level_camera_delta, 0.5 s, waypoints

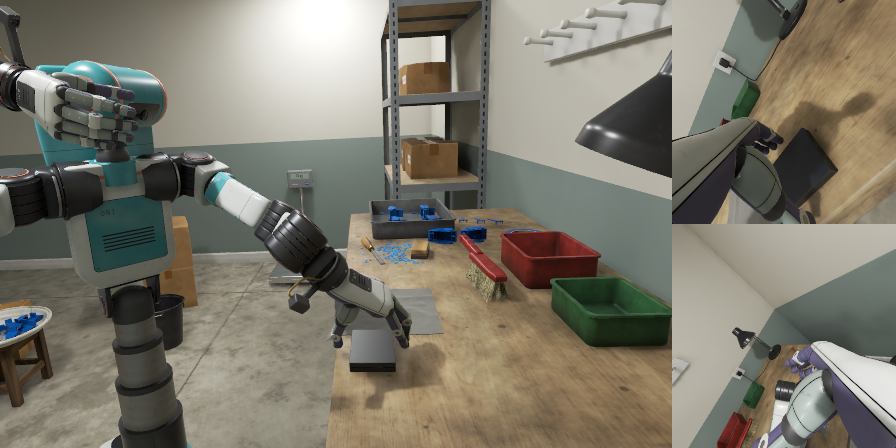R -294 -30 647, 87 20 45, 38 30 -87, 93, tips 15 -10 122, 21 103 119, 4 105 123, -13 105 119, -28 101 98. L 40 364 670, 2 95 31, -100 0 7, 93, tips 15 8 122, 21 -101 120, 4 -103 123, -12 -103 119, -29 -100 99. Camera 391, -1 24 97, 100 5 0

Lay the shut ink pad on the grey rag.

R500500500 L500512500499500500498t500497500i500503501m500503500r500504500l501502501
